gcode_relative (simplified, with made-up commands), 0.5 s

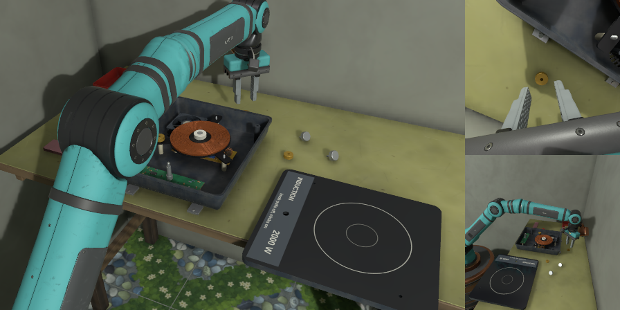R 948 352 54, 0 0 -100, -92 39 0, 36. Base. Camera 175 -365 639, 57 56 -59, 71 -70 1

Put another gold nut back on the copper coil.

G91 G1 X0.6 Y-2.2 Z-37.8 A-0.1 B0.0 C-0.6 S35.9
